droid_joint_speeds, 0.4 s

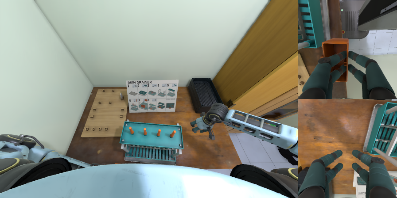R joints 33 75 -68 121 -121 69 134, 333 -299 209, 0 0 -100, -9 100 0, 22, tips 19 -19 131, 19 19 131, -19 19 131, -19 -19 131. L joints 32 56 -121 134 6 -72 104, 80 179 134, 0 0 -100, -100 2 0, 0, tips 19 6 130, 19 -5 131, -19 -6 130, -19 6 130. Torso joints 861. Base. Camera 123 2 830, 57 2 -82, 3 -100 0

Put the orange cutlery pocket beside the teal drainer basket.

[0.00, 0.00, 0.00, 0.00, 0.00, 0.00, 0.00, 0.80, 0.000, 0.000, 0.000, 0.000, 0.000, 0.000, 0.000, 0.000, 0.000, 0.000, 0.000, 0.000, -0.12, -0.86, 0.31, -0.25, 0.36, -0.54, 0.09, 1.00, 0.000, 0.003, 0.001, 0.000, 0.000, 0.000, 0.000, 0.000, 0.000, 0.000, 0.000, 0.000, 0.000, 0.000, 0.000, 0.000]
